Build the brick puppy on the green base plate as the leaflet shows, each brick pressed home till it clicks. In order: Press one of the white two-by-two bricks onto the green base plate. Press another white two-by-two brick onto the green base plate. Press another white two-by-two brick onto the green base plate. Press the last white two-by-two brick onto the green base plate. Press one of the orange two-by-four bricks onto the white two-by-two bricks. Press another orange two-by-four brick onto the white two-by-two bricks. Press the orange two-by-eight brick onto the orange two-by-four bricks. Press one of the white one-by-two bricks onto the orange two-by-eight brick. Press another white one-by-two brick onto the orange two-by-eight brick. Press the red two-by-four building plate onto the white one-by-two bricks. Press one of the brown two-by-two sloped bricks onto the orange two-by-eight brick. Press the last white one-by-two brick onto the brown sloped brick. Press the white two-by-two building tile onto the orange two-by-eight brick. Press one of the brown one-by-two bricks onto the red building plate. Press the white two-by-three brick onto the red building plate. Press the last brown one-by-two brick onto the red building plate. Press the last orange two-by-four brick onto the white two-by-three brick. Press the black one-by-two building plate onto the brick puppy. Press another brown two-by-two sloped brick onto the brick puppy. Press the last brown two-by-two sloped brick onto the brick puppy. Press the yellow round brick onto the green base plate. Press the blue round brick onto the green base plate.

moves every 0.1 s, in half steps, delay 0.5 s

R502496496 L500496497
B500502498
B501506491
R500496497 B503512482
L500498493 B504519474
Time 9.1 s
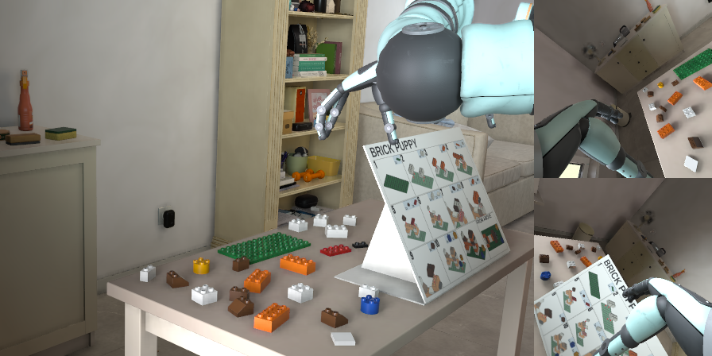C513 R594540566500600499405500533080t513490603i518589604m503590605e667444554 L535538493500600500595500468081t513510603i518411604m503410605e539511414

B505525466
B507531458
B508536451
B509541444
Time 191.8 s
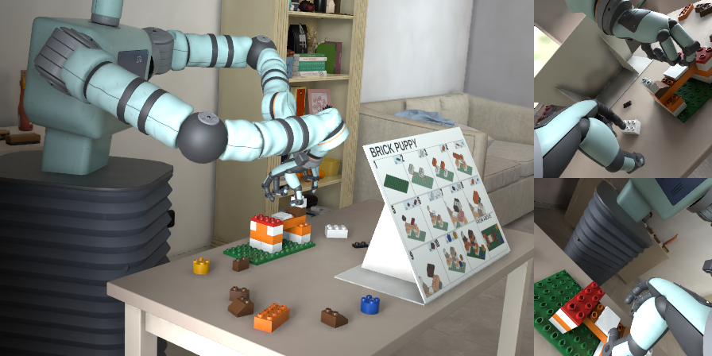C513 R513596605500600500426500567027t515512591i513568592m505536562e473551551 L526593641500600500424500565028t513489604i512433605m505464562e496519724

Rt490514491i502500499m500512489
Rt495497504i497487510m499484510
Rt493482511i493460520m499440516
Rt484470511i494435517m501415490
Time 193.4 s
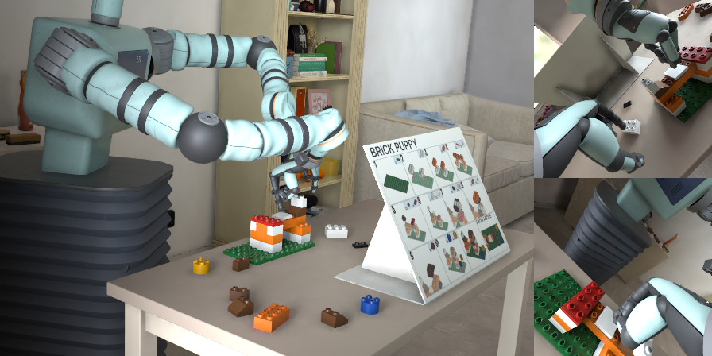C513 R513596606500600500426500567000t520538569i514541605m505537563e473551551 L526593641500600500424500565028t513489604i512433605m505464562e496519724

R499510498
R500514497
R500516497
R500518497
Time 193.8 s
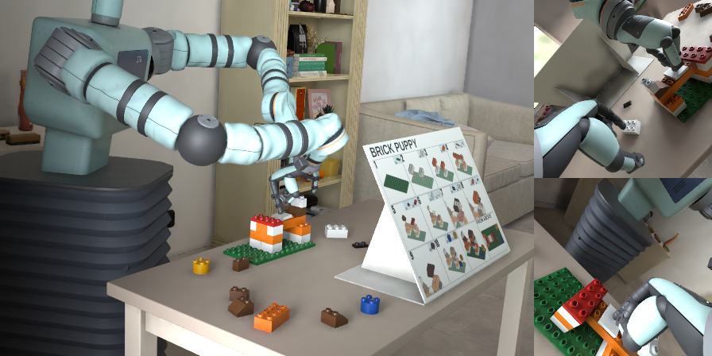C513 R513598606500600500426500567000t518538568i514540605m505537563e473552552 L526593641500600500424500565028t513489604i512433605m505464562e496519724

R500498497500500500500i500502501
hold
Ri500502501
hold
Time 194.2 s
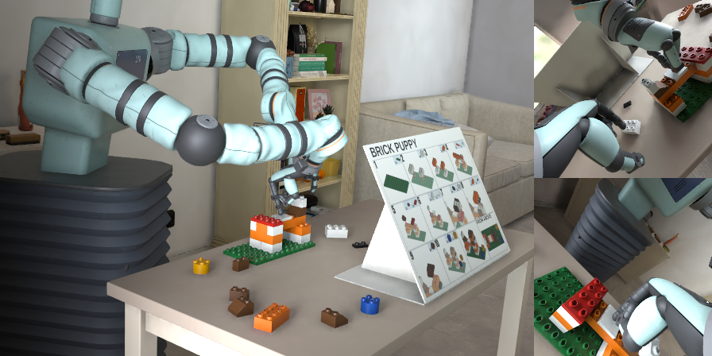C513 R513599606500600501426500567000t518537567i515539604m505537562e473553552 L526593641500600500424500565028t513489604i512433605m505464562e496519724

hold
Ri499501500
hold
R499496498499500498500 L499488498
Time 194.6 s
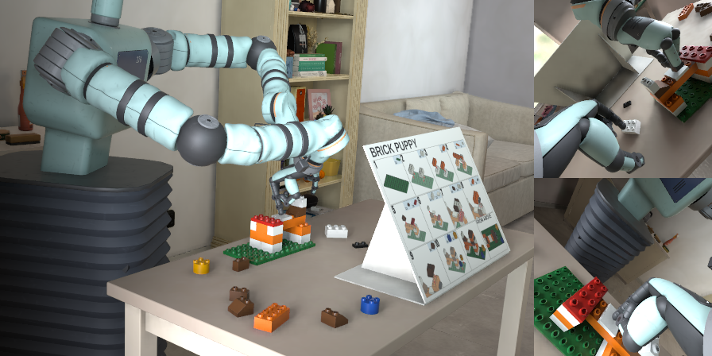C513 R513599606500600501426499567000t518537567i515540605m505537563e473553552 L527594641500600500424500565028t513489604i512433605m505464562e496520723

R499490498i499502501 L497474500
R497480500500502500500i499503501 L497460500
R497468500500504500500i500499500 L497452500
R498454494500516500500 L497456500
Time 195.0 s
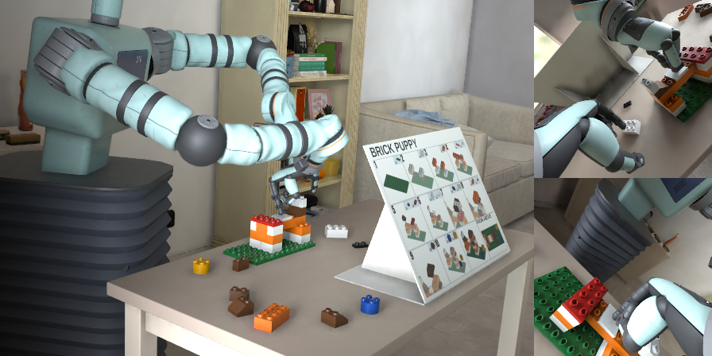C513 R513599606500600501426499567000t518537567i515540604m505537563e473553552 L526593641500600500424500565028t513489604i512433605m505464562e496519724

R501444487500532500500 L497466500
R506446477500548500500 L497480500
R509454467500562500500
R511464463500566500500
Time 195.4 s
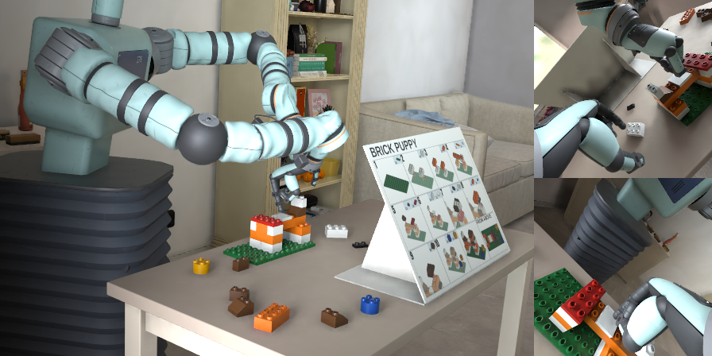C513 R513596606500600500427500568000t518537567i514543605m505537563e473552551 L526587641500600500424500565028t513489604i512433605m505464562e495516724

R511474463502564499500
R509482467502554499500 L497496500
R508484473500544500500
R505486479501532502500
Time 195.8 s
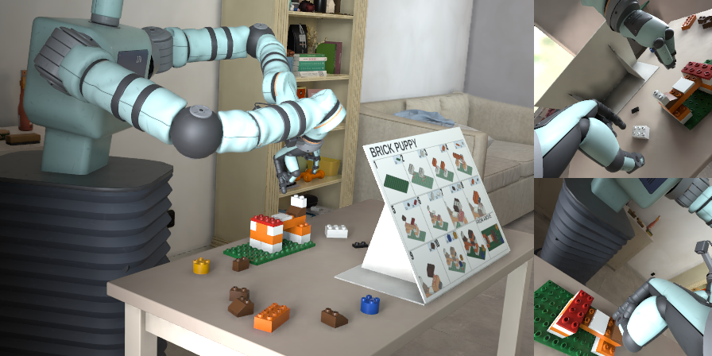C513 R514585602501600499450501586000t518537567i514540605m505537562e472548543 L526581641500600500424500565028t513489604i512433605m505464562e494511725

R503488483500522500500
R501492492500512500500
R499496498
hold
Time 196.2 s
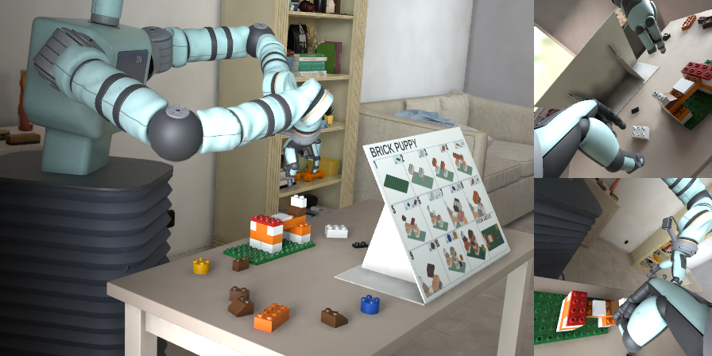C513 R517580594501600499493501600000t518537567i514540605m505537562e464547531 L526581641500600500424500565028t513489604i512433605m505464562e494511725

hold
hold
hold
L497498500
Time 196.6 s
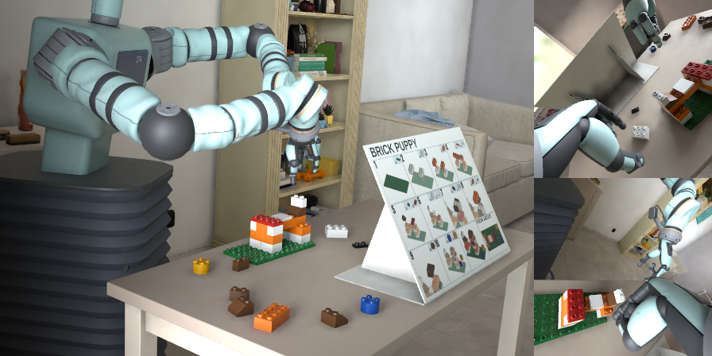C513 R518578592500600500508500600000t518537567i514540605m505537562e461546527 L526581641500600500424500565028t513489604i512433605m505464562e494511725

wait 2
L497496500
B502501495
B505504484
B510507469
B514510456
B518512445
B521513437
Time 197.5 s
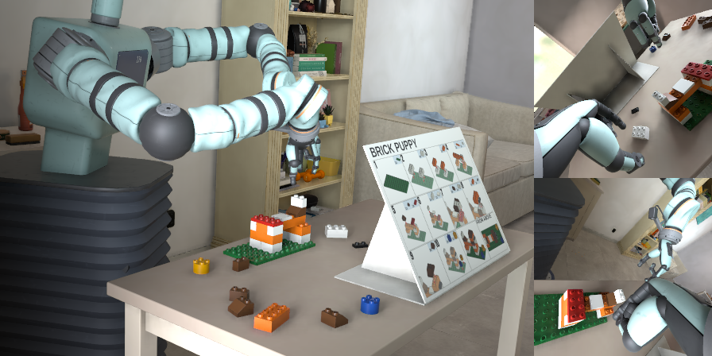C513 R518578591500600500508500600000t518537567i514540605m505537562e461546526 L526581640500600500424500565028t513489604i512433605m505464562e495511724

B522514432
B523515429
B523515430
B521514435
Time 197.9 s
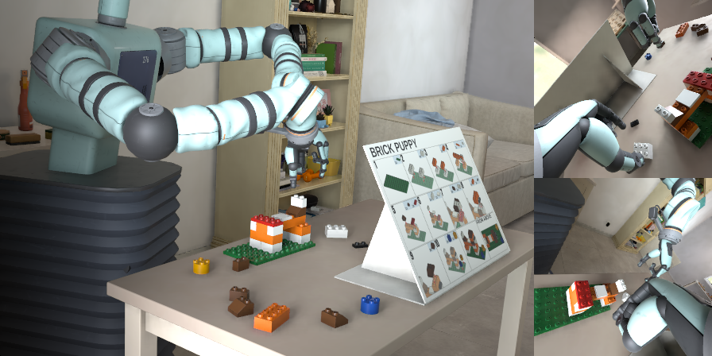C513 R518578581500600500518500598000t518537567i514540605m505537562e456546524 L531581629500600500432500573028t513489604i512433605m505464562e506511718

B519512442
B516510452
B512507464
B507505478
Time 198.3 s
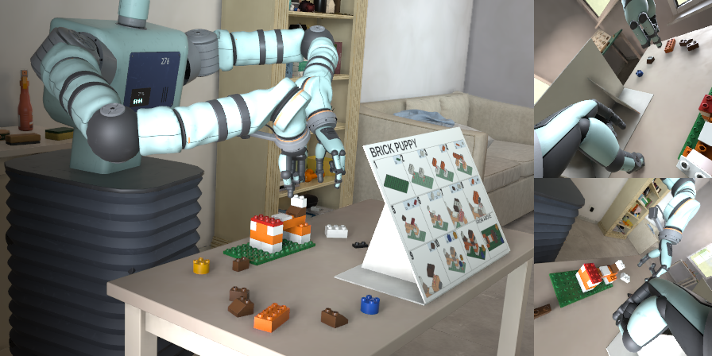C513 R515578561500600500539500592000t518537567i514540605m505537562e442546518 L538581605500600500449500586028t513489604i512433605m505464562e532511698

hold
hold
hold
hold
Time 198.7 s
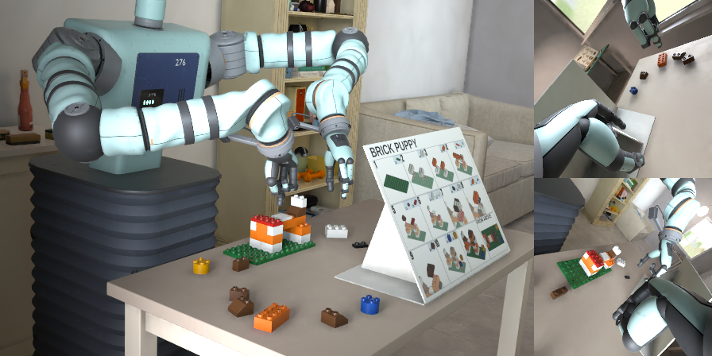C513 R510579546500600500554500584000t518537567i514540605m505537562e429546516 L540581586500600500464500593028t513489604i512433605m505464562e550511677

hold
L484496494500508500500t500503500i500497500
L464492491500516500500t500509500i500491500
L445494485500528500500t500514500i500486500
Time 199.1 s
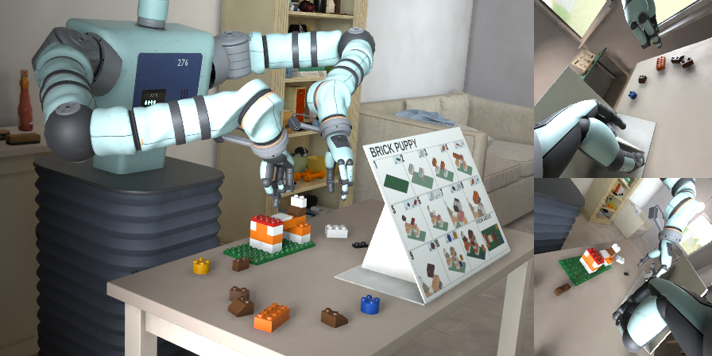C513 R508578544500600499556500583000t518537567i514540605m505537562e427546516 L539581583500600500466500594028t513489604i512433605m505464562e554511672

L429500479500540500500
L418510474500552500500
L412520472500562500500
L412530472500564500500
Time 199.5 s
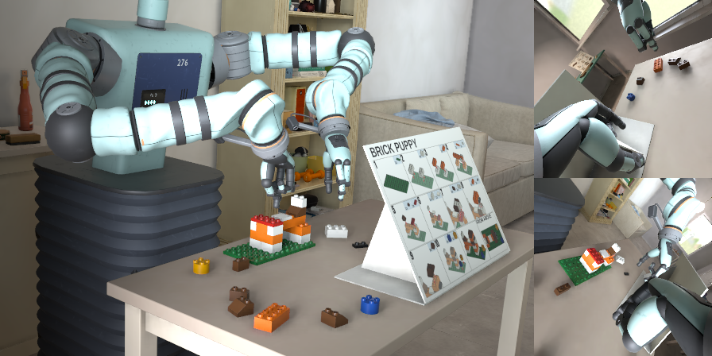C513 R509579544500600500556500583000t518537567i514540605m505537562e427546516 L537581582500600500470500595030t513490604i512432605m505464562e554511671

L413536473498564501500
L420542476498558501500
L426548478500552500500
L439546482500542500500
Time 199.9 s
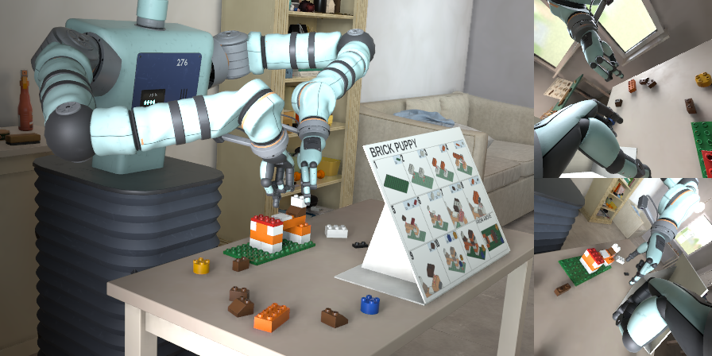C513 R508578544500600500556500583000t518537567i514540605m505537562e427546516 L521583577500600500504500600049t513503605i512419605m505464562e553512664

L455542488498530501500
L468534493498518501500
L479524498500510500500
L488512501
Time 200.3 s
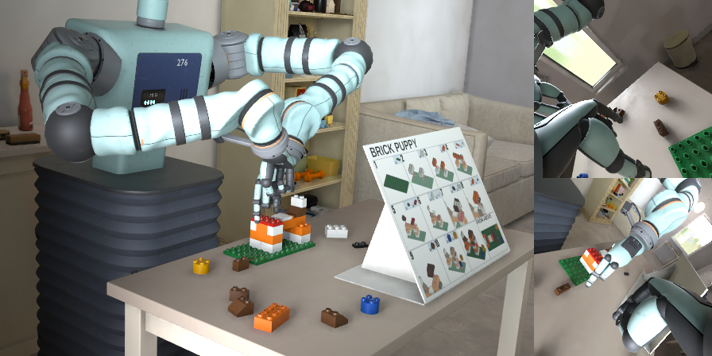C513 R508578544500600500556500583000t518537567i514540605m505537562e427546516 L503592571500600500548500587049t513503604i512419605m505464562e550517650

L497500502499502498500
L500496503
hold
hold
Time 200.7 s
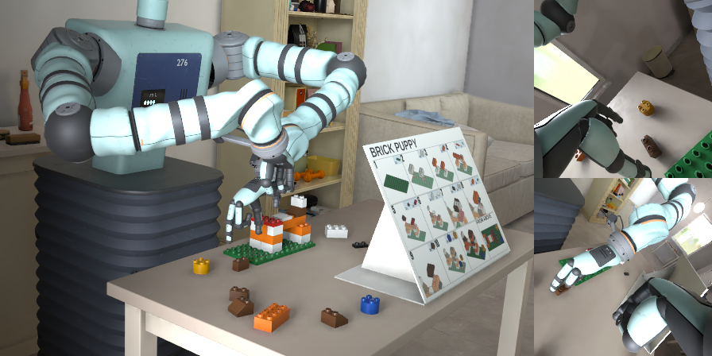C513 R508578544500600500556500583000t518537567i514540605m505537562e427546516 L494601567500600500565500576049t513503604i512419605m505464562e546525640

L500512503t500494500i501505500e498506497
L499528506t500489500i501511500
L499538506t500488500i500511500
L498544504t500489500i500511500
L497536502t500490500i500511500
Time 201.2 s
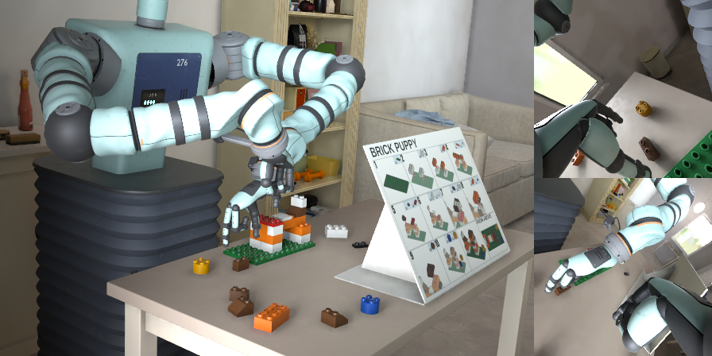C513 R508578544500600500556500583000t518537567i514540605m505537562e427546516 L493602567500600500567500575049t513503604i512419605m505464562e545527639

L498524504t500490500i500511500
L498512504t500491500i500512500
Lt500491500i500506500
Lt500497500i500502500
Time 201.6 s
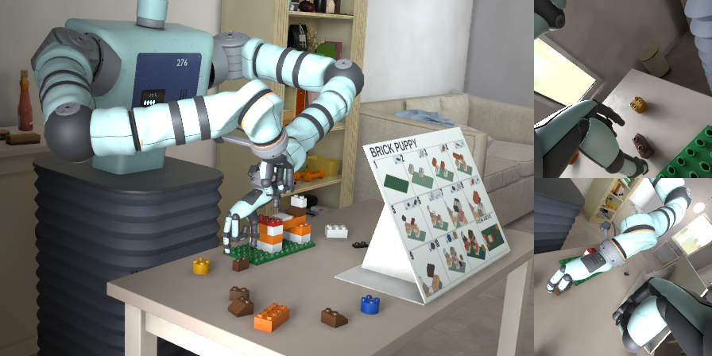C513 R508578544500600500556500583000t518537567i514540605m505537562e427546516 L493608568500600500567500575036t513495605i513428606m505464562e544530639

Lt501496499i501507498m500500499
Lt501490497i502515496m500500497
Lt501485496i502518494
Lt501484496m500500497
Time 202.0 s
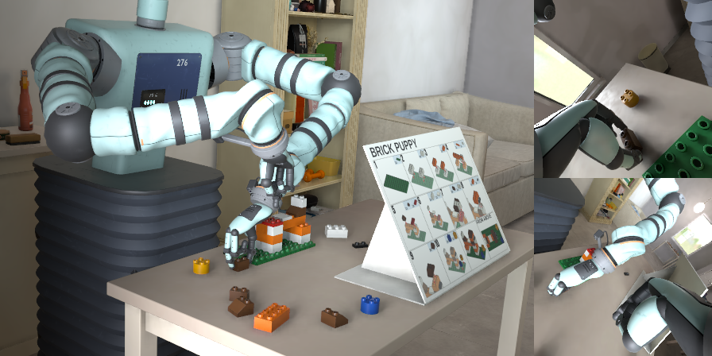C513 R508578544500600500556500583000t518537567i514540605m505537562e427546516 L493615568500600500567500575019t513483605i513440606m505464562e543535638

Lt501481495i502518494m500500497
L500494503i503517495
L500480503m500500497
L501462504
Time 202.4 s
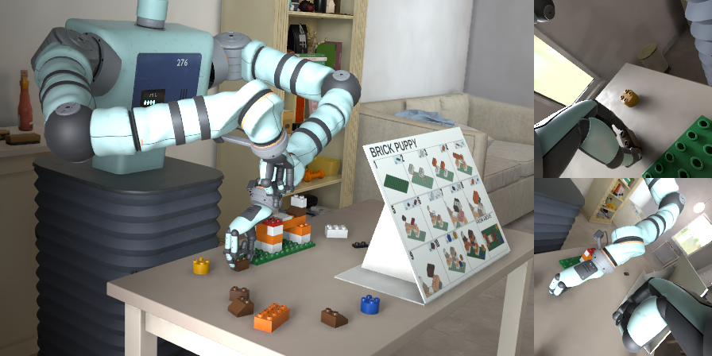C513 R508578544500600500556500583000t518537567i514540605m505537562e427546516 L493615568500600500567500575017t513483605i513443605m505464561e543535638

L504440512
L512424524i502518494m500500498
L525418543
L538420561
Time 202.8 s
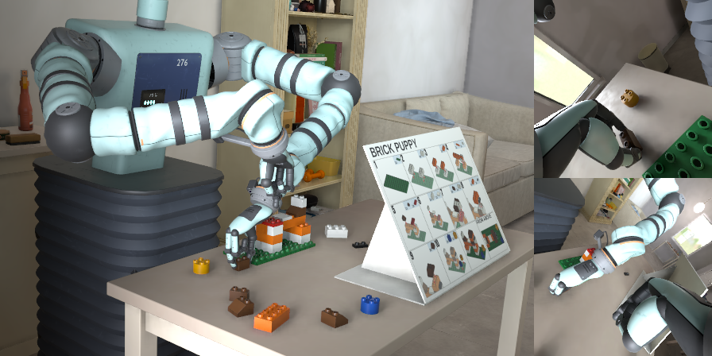C513 R508578544500600500556500583000t518537567i514540605m505537562e427546516 L493614568500600500566500575016t513482604i513444605m506464558e544534638

L546438576m500499498
L548462579501500502500e523470589
L541492566e516490575
L531514551
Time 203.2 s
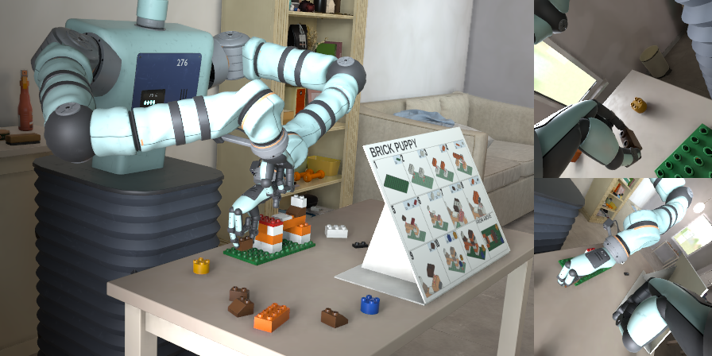C513 R508578544500600500556500583000t518537567i514540605m505537562e427546516 L495603570500600500566500575016t513482604i513443605m506463556e546526642

L516524530
L505524511
L500514503
hold
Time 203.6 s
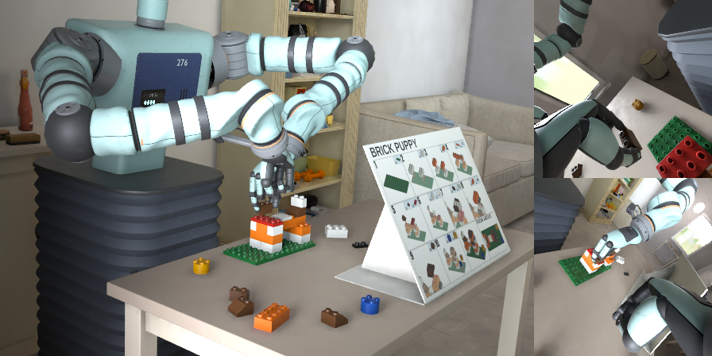C513 R508578544500600500556500583000t518537567i514540605m505537562e427546516 L504589585500600499566500575016t513482604i512443605m506463553e553515660

hold
hold
L498498501498502501500
L500500503
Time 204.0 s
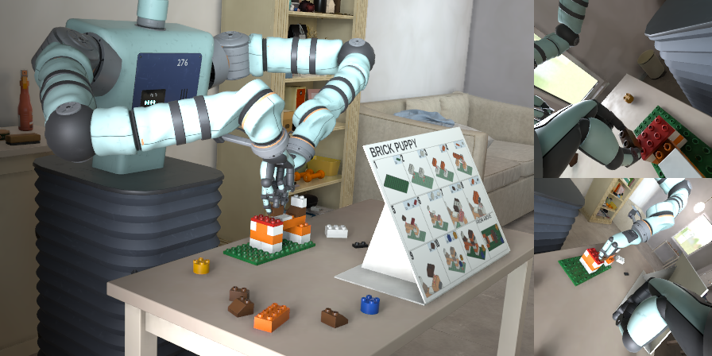C513 R508578544500600500556500583000t518537567i514540605m505537562e427546516 L509594592500600500566500575016t513482604i512443605m506462553e554518668

L499500506498502501500
L498502504
hold
L498500501
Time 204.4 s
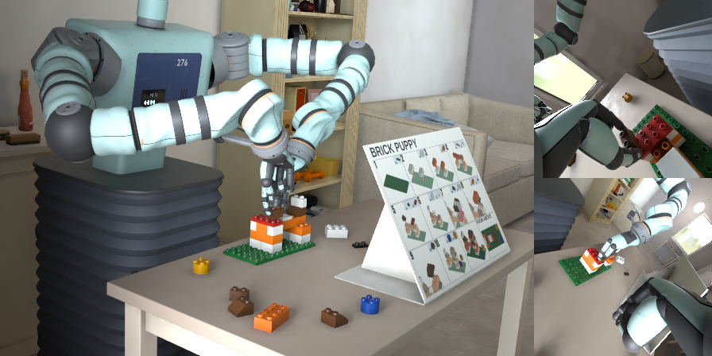C513 R508578544500600500556500583000t518537567i514540605m505537562e427546516 L509595592499600500567500575016t513482604i512443605m506462553e554518667

hold
hold
hold
L497498502
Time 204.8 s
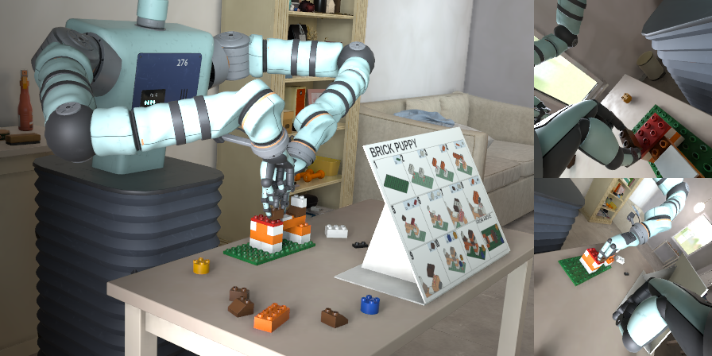C513 R508578544500600500556500583000t518537567i514540605m505537562e427546516 L509595593499600499568502574016t513482604i512443605m506462553e554520668

L497500502
hold
L498502501
L498504501
L498504501
L498506501
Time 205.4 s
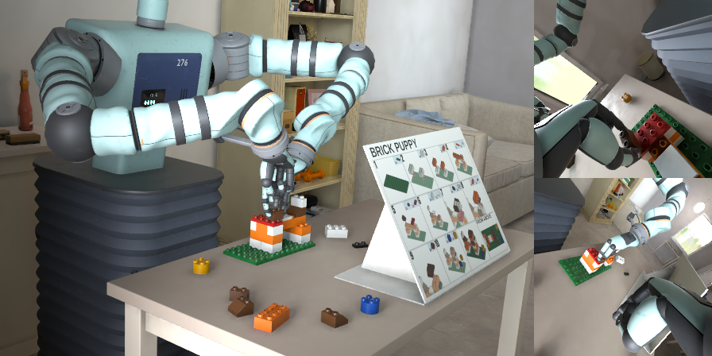C513 R508578544500600500556500583000t518537567i514540605m505537562e427546516 L509596593499600499568502574016t513482604i512443605m506462553e554520668

hold
L498508501501500502500
L498510501
L498498501500500500500
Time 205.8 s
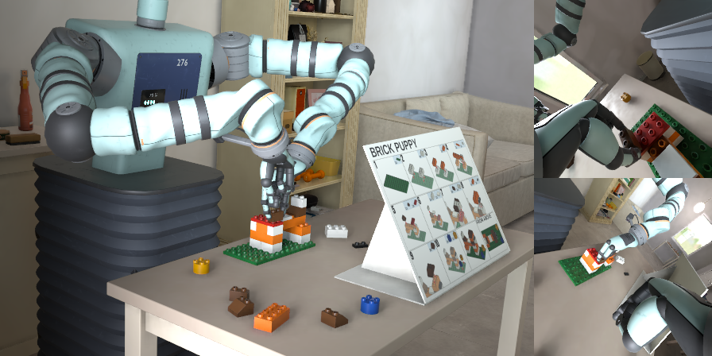C513 R508578544500600500556500583000t518537567i514540605m505537562e427546516 L509596593499600499568502574016t513482604i512443605m506462553e554521668

hold
hold
hold
Lt500482496
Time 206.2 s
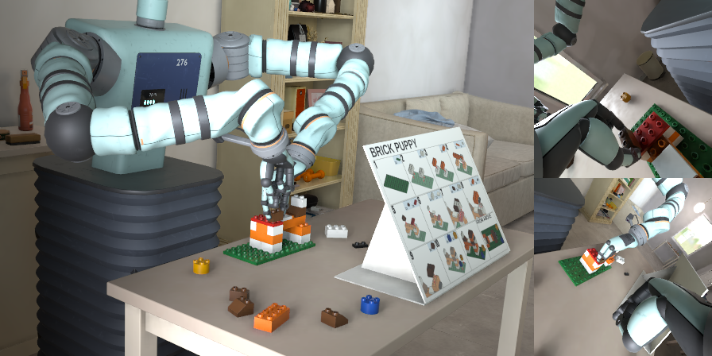C513 R508578544500600500556500583000t518537567i514540605m505537562e427546516 L509597593498600499567502574016t513482604i512444605m506462553e554521668

hold
hold
L498494501
L498490501
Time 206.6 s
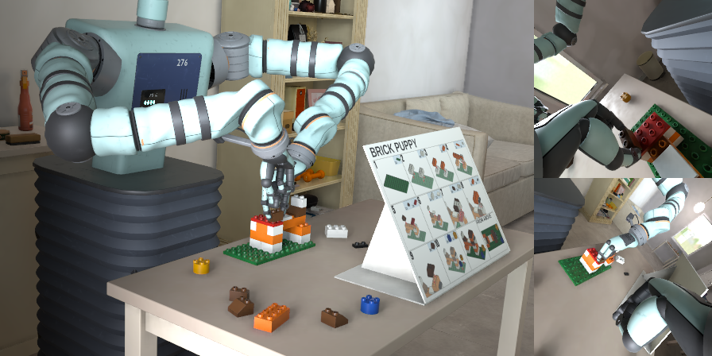C513 R508578544500600500556500583000t518537567i514540605m505537562e427546516 L509596592498600500567501574016t513482604i512444605m506462553e554521668

L498490501500500503500
hold
L498496504
hold
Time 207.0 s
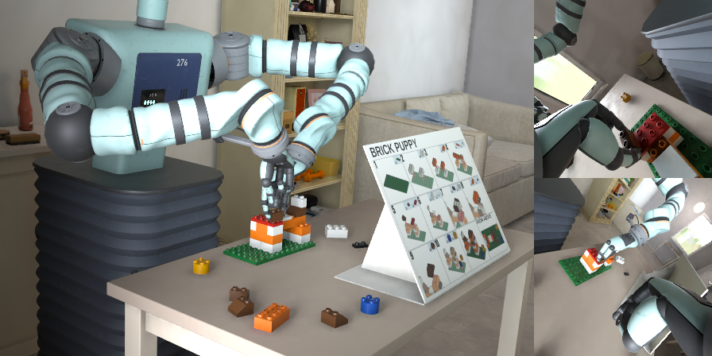C513 R508578544500600500556500583000t518537567i514540605m505537562e427546516 L509596592498600499567501574016t512482604i512444605m506462553e554521668

hold
hold
hold
L497498500500498500500t503481496
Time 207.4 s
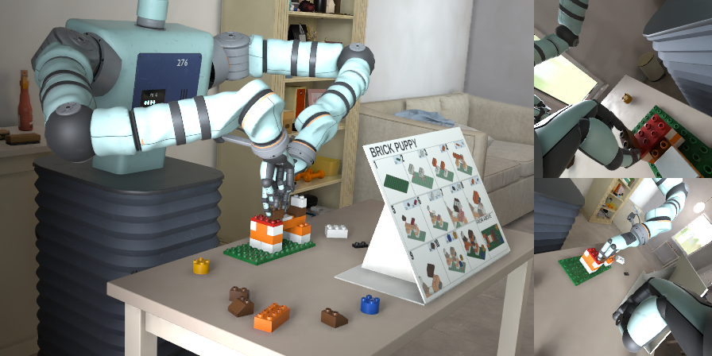C513 R508578544500600500556500583000t518537567i514540605m505537562e427546516 L509595592497600499567502574017t511482604i512444605m506462553e554520669

L497500500502496499500
L498500501
L498502501
L498504501
L498504501
L498504501
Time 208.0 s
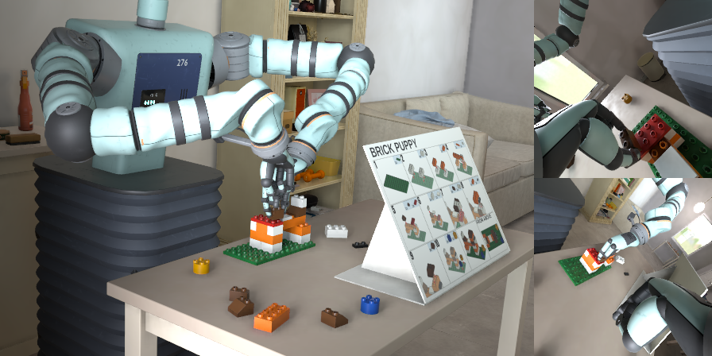C513 R508578544500600500556500583000t518537567i514540605m505537562e427546516 L509595593497600500567502575016t512482604i512444605m506462553e554520668

L498506501
L500508503
L500508503
L498510501
